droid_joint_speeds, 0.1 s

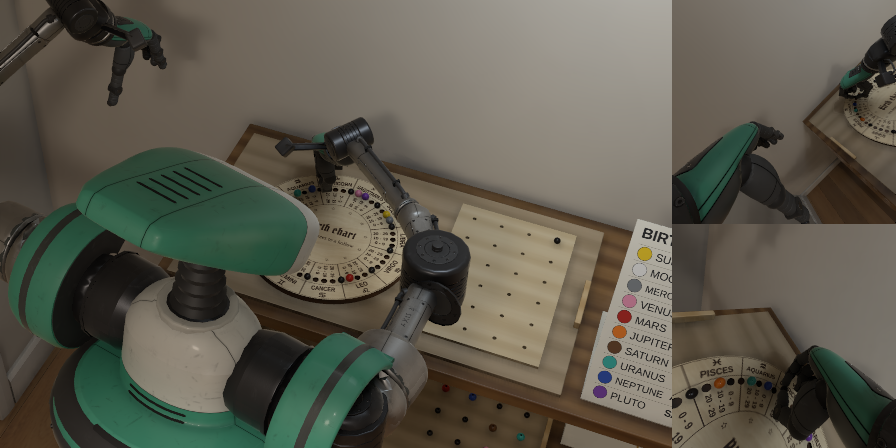R joints 98 0 -94 57 78 -50 21, 623 153 42, -1 1 -100, 75 67 0, 1, tips 17 34 106, 19 56 108, 7 44 66, -10 41 60, -22 41 54. L joints 100 93 -53 116 91 -88 23, 432 398 286, 0 1 -100, -100 0 0, 96, tips 15 12 123, 21 -106 124, 4 -106 125, -13 -107 122, -28 -104 102. Torso joints 190. Base. Camera -614 -561 1414, 61 33 -72, 53 -85 5

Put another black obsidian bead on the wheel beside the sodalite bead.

[-0.01, -0.03, 0.00, -0.03, -0.01, 0.00, 0.00, 1.00, 0.000, 0.000, 0.000, 0.000, 0.000, 0.000, 0.000, 0.000, 0.000, 0.000, 0.000, 0.000, 0.000, 0.000, 0.000, 0.00, 0.00, 0.00, 0.00, 0.00, 0.00, 0.00, 0.00, 0.000, 0.000, 0.000, 0.000, 0.000, 0.000, 0.000, 0.000, 0.000, 0.000, 0.000, 0.000, 0.000, 0.000, 0.000, 0.000, 0.000, 0.000, 0.00]
